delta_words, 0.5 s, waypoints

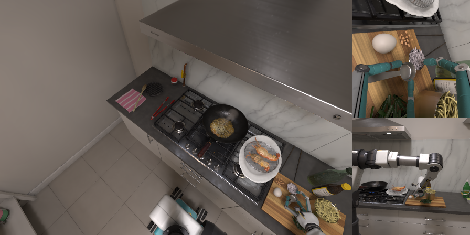R 696 1015 87, 32 67 68, 92 -38 -6, 52, tips 0 -30 200, 33 19 199, -26 13 199. Base. Camera 1074, 0 84 54, 100 1 0

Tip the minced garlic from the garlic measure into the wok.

R left 2 down 24 near 2 tipleft 1 close 15t500503499i500500500m503496499 B500500500
